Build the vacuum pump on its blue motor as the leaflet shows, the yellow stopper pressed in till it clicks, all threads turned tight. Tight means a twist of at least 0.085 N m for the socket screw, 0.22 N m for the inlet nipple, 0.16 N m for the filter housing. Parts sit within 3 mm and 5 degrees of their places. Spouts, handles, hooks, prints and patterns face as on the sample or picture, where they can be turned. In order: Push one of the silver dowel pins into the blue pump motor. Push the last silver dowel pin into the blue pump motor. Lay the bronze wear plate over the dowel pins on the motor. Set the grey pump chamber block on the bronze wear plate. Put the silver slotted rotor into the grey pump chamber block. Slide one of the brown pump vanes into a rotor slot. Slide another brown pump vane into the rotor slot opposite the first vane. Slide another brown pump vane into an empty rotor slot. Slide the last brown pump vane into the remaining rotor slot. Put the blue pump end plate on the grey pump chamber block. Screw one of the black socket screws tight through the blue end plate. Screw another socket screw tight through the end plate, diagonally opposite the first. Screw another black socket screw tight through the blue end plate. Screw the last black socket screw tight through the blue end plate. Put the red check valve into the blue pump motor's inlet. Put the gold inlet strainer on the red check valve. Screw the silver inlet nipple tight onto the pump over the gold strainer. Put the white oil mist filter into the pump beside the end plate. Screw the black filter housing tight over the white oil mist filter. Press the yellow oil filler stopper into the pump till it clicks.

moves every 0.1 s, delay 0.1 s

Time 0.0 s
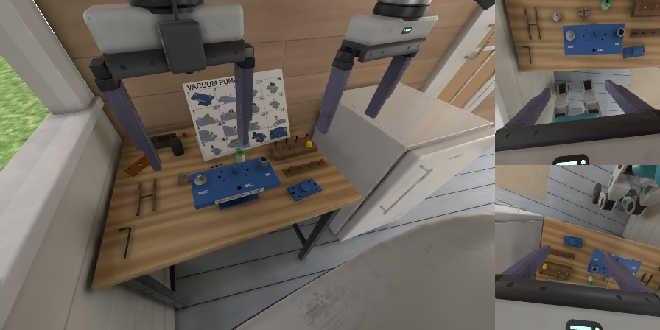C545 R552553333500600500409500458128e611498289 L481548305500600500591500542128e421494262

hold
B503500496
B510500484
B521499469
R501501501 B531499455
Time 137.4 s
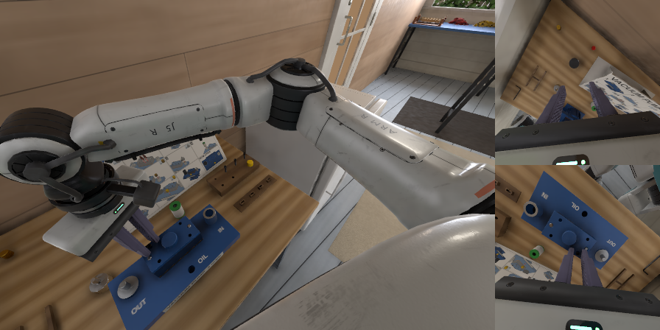C545 R447597286500600500469500405009e515531318 L385558308500600500500500600054e381510236

hold
R500500500501504500500
R500500500501524500500
R500500500500546500500
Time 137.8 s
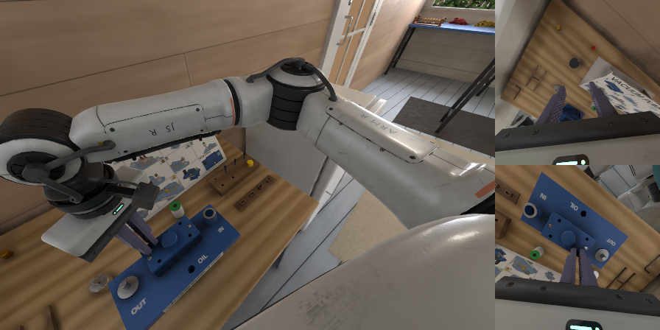C545 R447597286500600500463500407007e515531318 L385558308500600500500500600054e381510236

R500500500500556500500
R500500500500558500500
R500500500500558500500e501494500
R500500500500558500500
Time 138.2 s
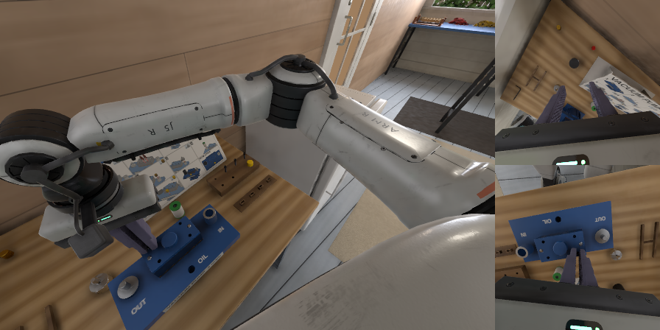C545 R447597286500600500403500475007e515529318 L385558308500600500500500600054e381510236

R500500500500558501500
R500500500500558501500
R500500500500558500500
R500500500500559500500
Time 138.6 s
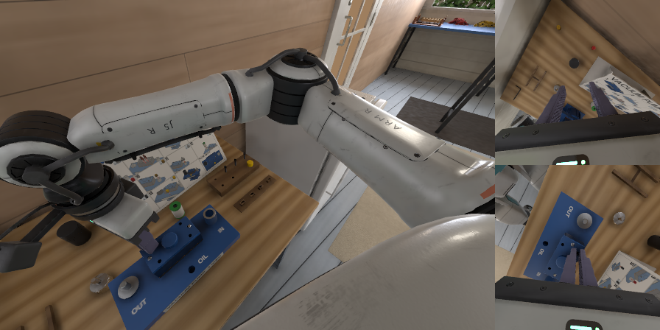C545 R447597286500600501418500557007e515528318 L385559308500600500500500600054e381510236

R500500500500559500500
R500500500500558501500
R500500500500558501500
R500500500500558500500
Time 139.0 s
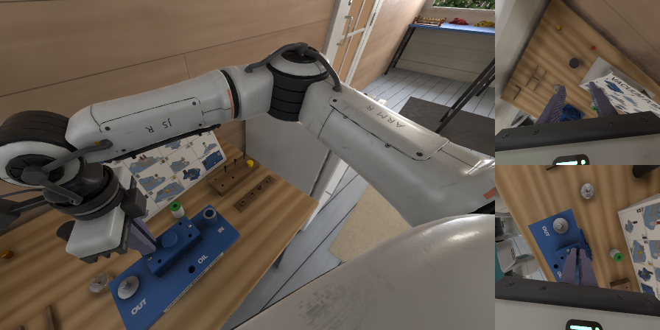C545 R447597286500600500492500600007e515526318 L385559308500600500500500600054e381510236

R500500500500558500500e499492498
R500500501501558500500
R500500501501558500500
R500500501501559500500
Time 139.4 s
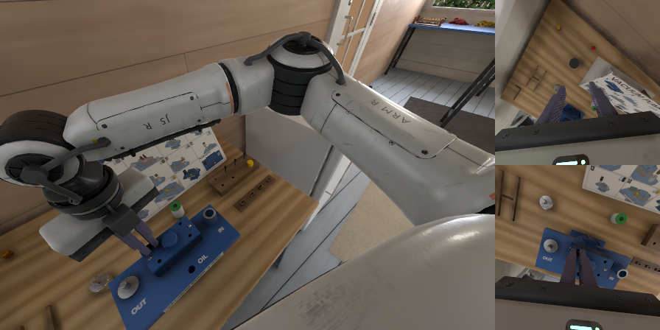C545 R447597286500600500571500571007e515523317 L385559308500600500500500600054e381510236

R500500501500559500500
R500500501500558500500
R500500501501558500500
R500500501501558500500
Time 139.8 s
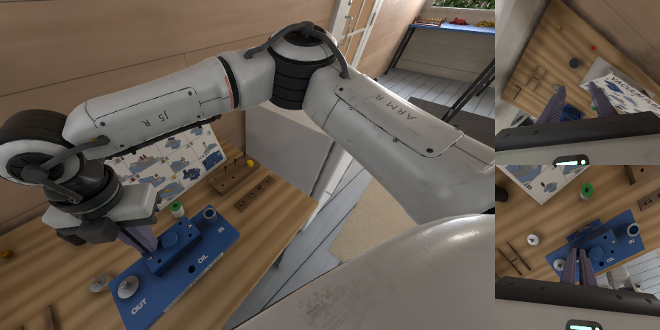C545 R447597286500600500600500502007e515521317 L385559308500600500500500600054e381510236

R500500501500558500500
R500500501500554500500
R500500501500534500500
R500500501500513500500
